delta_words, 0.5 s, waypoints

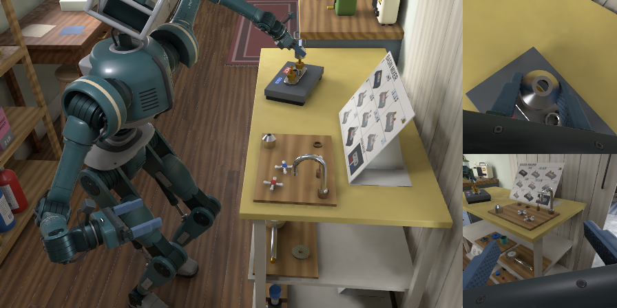R -242 769 797, 84 7 54, 54 -23 -81, 110. L 253 803 1769, 69 71 16, 22 1 -97, 45. Base. Camera 952, -3 60 80, 100 5 0

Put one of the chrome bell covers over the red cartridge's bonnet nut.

R up 1 L down 54 close 11 B500500500
